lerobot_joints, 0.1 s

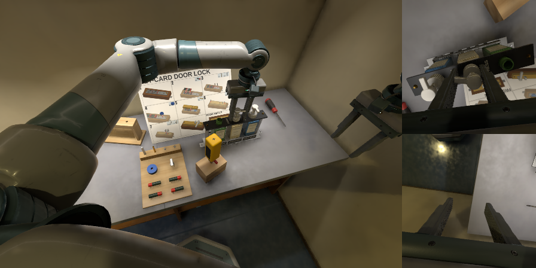R joints 90 55 -86 110 -89 93 -69, 569 -321 219, 0 1 -100, 84 55 0, 68. L joints 86 16 -91 84 87 -90 94, 647 32 155, -3 3 -100, -45 89 4, 45. Torso joints 764. Base. Camera 129 19 663, 59 20 -78, 31 -95 0
{"right_j1.pos": 89.6, "right_j2.pos": 55.3, "right_j3.pos": -86.0, "right_j4.pos": 109.8, "right_j5.pos": -89.2, "right_j6.pos": 93.2, "right_j7.pos": -68.8, "right_grip.pos": 53, "left_j1.pos": 86.2, "left_j2.pos": 16.1, "left_j3.pos": -90.7, "left_j4.pos": 83.5, "left_j5.pos": 87.2, "left_j6.pos": -89.8, "left_j7.pos": 94.0, "left_grip.pos": 35, "t1.pos": 764.4, "forward.pos": 0.0, "left.pos": 0.0, "turn_left.pos": 0.0}

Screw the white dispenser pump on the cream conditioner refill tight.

{"right_j1.pos": 89.8, "right_j2.pos": 55.2, "right_j3.pos": -85.9, "right_j4.pos": 109.8, "right_j5.pos": -89.0, "right_j6.pos": 93.4, "right_j7.pos": -68.7, "right_grip.pos": 53, "left_j1.pos": 86.8, "left_j2.pos": 17.4, "left_j3.pos": -91.3, "left_j4.pos": 85.1, "left_j5.pos": 87.3, "left_j6.pos": -87.7, "left_j7.pos": 66.8, "left_grip.pos": 19, "t1.pos": 762.4, "forward.pos": 0.2, "left.pos": 0.3, "turn_left.pos": 0.0}
